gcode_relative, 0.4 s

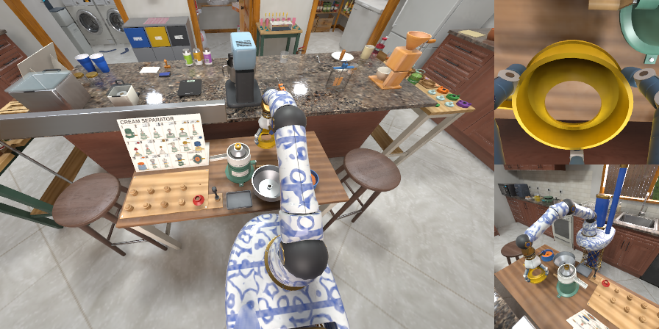R 668 -35 137, -2 0 -100, 47 88 -1, 111, tips 0 -67 147, 53 30 147, -54 32 147. Base. Head -6 54. Camera 13 143 801, 58 -7 -81, -11 -99 0

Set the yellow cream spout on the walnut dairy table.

G91 G1 X7.2 Y-10.9 Z-76.1 A0.0 B0.0 C0.0 S96.0
